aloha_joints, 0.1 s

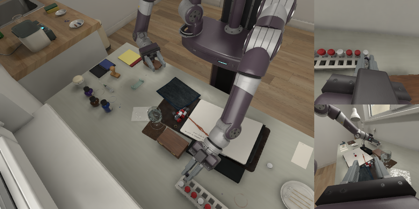R joints 31 -6 74 89 -101 -84 -158, 387 -131 187, 38 91 -17, 92 -39 1, 46. L joints 12 30 53 59 133 24 -148, 668 254 82, 82 -12 -55, -15 -99 -1, 15. Torso joints 604. Camera 803 354 768, -35 -47 -81, -67 73 -14
[0.216, 0.518, 0.933, 1.032, 2.325, 0.420, -2.589, 0.16, 0.542, -0.106, 1.297, 1.552, -1.770, -1.469, -2.757, 0.49, 0.604]

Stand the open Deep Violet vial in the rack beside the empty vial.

[0.202, 0.573, 0.812, 1.077, 2.198, 0.336, -2.454, 0.10, 0.542, -0.106, 1.297, 1.552, -1.771, -1.469, -2.757, 0.49, 0.604]
